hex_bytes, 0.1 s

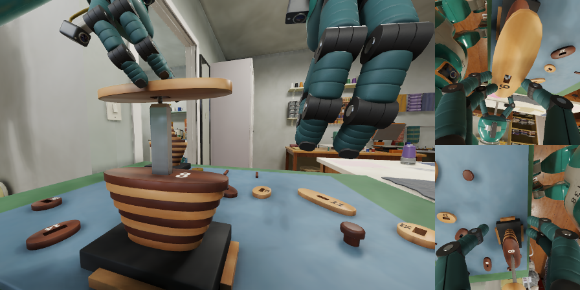R 90 0 136, -17 98 3, -34 -3 -94, 64, tips 0 -41 145, 12 41 147, -12 40 147. L -69 -63 187, 48 87 -14, 11 9 99, 44, tips 0 32 145, 12 -33 147, -12 -24 145. Base. Head 0 5. Camera 1034, 0 9 100, 100 0 0

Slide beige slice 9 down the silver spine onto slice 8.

8008008008008008007DF80080080080080080080080080082C80B854800800800C56800800800800800800800800800800800800800800
